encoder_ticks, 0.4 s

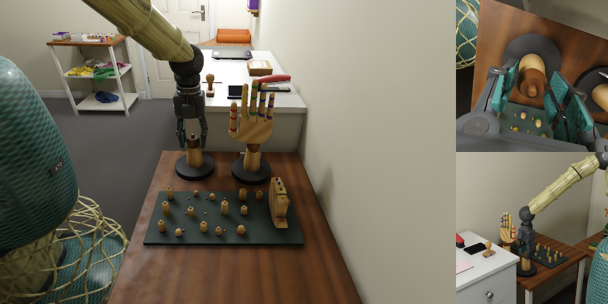R joints 152 3 41 113 -27 -50 145, 581 82 116, 1 0 -100, 100 0 1, 49. Torso joints 417. Base. Camera 674 -525 506, 2 81 -58, 100 -1 2
3777,2081,2512,3332,1744,1483,3692,49,417,0,0,2048

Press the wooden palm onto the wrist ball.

3796,2113,2517,3313,1747,1430,3673,46,418,0,0,2048
